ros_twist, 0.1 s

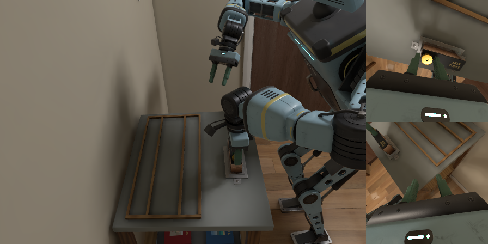R 461 -96 129, 37 54 -75, 82 -58 -2, 46. L 457 275 73, -1 0 -100, -4 -100 0, 34. Base. Camera 607 932 754, 1 -78 -62, -99 6 -9

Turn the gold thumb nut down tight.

right_twist: {linear: {x: 0.000, y: 0.000, z: 0.000}, angular: {x: 0.00, y: 0.00, z: 0.00}}
right_gripper: {position: 0.046}
left_twist: {linear: {x: 0.001, y: 0.005, z: 0.003}, angular: {x: 0.01, y: -0.01, z: 1.97}}
left_gripper: {position: 0.034}
cmd_vel: {linear: {x: 0.000, y: 0.000}, angular: {z: 0.00}}
